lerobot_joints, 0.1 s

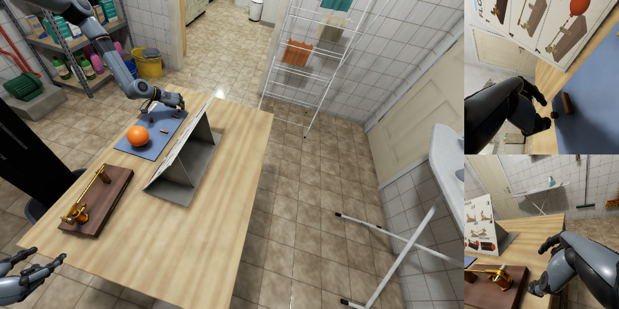R joints 27 29 -30 70 89 -51 -2, 590 -88 893, -32 70 -64, 93 35 -9, 40, tips 17 7 124, 27 85 125, 6 44 75, -13 40 67. L joints -20 61 -30 83 -24 -53 89, 336 632 827, -16 56 -81, -83 -53 -20, 12, tips 17 -26 123, 25 -67 125, 6 -44 75, -13 -41 67. Torso joints 803. Base. Camera 978 66 1510, -27 56 -78, 81 57 13
{"right_j1.pos": 26.6, "right_j2.pos": 28.9, "right_j3.pos": -29.5, "right_j4.pos": 70.2, "right_j5.pos": 89.1, "right_j6.pos": -50.8, "right_j7.pos": -1.5, "right_grip.pos": 42, "right_thumb_x.pos": 16.7, "right_thumb_y.pos": 7.5, "right_thumb_z.pos": 123.7, "right_index_x.pos": 27.0, "right_index_y.pos": 84.7, "right_index_z.pos": 125.1, "right_middle_x.pos": 5.6, "right_middle_y.pos": 43.9, "right_middle_z.pos": 75.0, "right_ring_x.pos": -13.1, "right_ring_y.pos": 40.4, "right_ring_z.pos": 67.1, "left_j1.pos": -20.5, "left_j2.pos": 60.9, "left_j3.pos": -29.6, "left_j4.pos": 83.4, "left_j5.pos": -23.7, "left_j6.pos": -53.4, "left_j7.pos": 89.0, "left_grip.pos": 13, "left_thumb_x.pos": 16.7, "left_thumb_y.pos": -26.3, "left_thumb_z.pos": 123.3, "left_index_x.pos": 25.3, "left_index_y.pos": -66.5, "left_index_z.pos": 124.6, "left_middle_x.pos": 5.6, "left_middle_y.pos": -43.9, "left_middle_z.pos": 75.2, "left_ring_x.pos": -13.1, "left_ring_y.pos": -40.7, "left_ring_z.pos": 66.6, "t1.pos": 803.1, "forward.pos": 0.0, "left.pos": 0.0, "turn_left.pos": 0.0}

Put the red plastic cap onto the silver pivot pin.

{"right_j1.pos": 26.7, "right_j2.pos": 28.9, "right_j3.pos": -29.5, "right_j4.pos": 70.2, "right_j5.pos": 89.1, "right_j6.pos": -50.8, "right_j7.pos": -1.5, "right_grip.pos": 42, "right_thumb_x.pos": 16.8, "right_thumb_y.pos": 7.4, "right_thumb_z.pos": 123.7, "right_index_x.pos": 27.1, "right_index_y.pos": 84.9, "right_index_z.pos": 125.1, "right_middle_x.pos": 5.6, "right_middle_y.pos": 43.9, "right_middle_z.pos": 75.3, "right_ring_x.pos": -13.1, "right_ring_y.pos": 40.5, "right_ring_z.pos": 67.4, "left_j1.pos": -19.9, "left_j2.pos": 60.1, "left_j3.pos": -30.0, "left_j4.pos": 81.7, "left_j5.pos": -24.4, "left_j6.pos": -52.5, "left_j7.pos": 89.5, "left_grip.pos": 13, "left_thumb_x.pos": 16.8, "left_thumb_y.pos": -26.2, "left_thumb_z.pos": 123.3, "left_index_x.pos": 25.1, "left_index_y.pos": -66.6, "left_index_z.pos": 124.6, "left_middle_x.pos": 5.6, "left_middle_y.pos": -43.9, "left_middle_z.pos": 75.5, "left_ring_x.pos": -13.1, "left_ring_y.pos": -40.8, "left_ring_z.pos": 66.7, "t1.pos": 803.1, "forward.pos": -0.1, "left.pos": 0.0, "turn_left.pos": 0.0}
